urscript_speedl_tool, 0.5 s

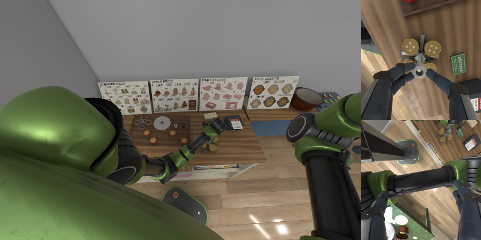R 300 206 17, 0 100 0, 54 0 84, 126, tips 0 -75 146, 12 74 147, -12 74 147. L 221 758 413, 0 100 0, 35 0 94, 21, tips 0 19 145, 12 -19 146, -12 -19 146. Base. Head 33 54. Camera 1706, 0 81 59, 100 0 0

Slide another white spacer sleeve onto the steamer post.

speedl(in_tool([0.000, 0.000, 0.000, 0.00, 0.00, 0.00]), a=5) # right
rq_move(0) # right
set_thumb([0.000, 0.000, 0.000]) # right
set_index([0.000, 0.000, 0.000]) # right
set_middle([0.000, 0.000, 0.000]) # right
speedl(in_tool([0.002, 0.003, 0.049, 0.00, 0.00, 0.00]), a=5) # left
rq_move(243) # left
set_thumb([0.000, 0.000, 0.000]) # left
set_index([0.000, 0.000, 0.000]) # left
set_middle([0.000, 0.000, 0.000]) # left
set_base([0.000, 0.000, 0.000])
set_head([0.00, 0.00])
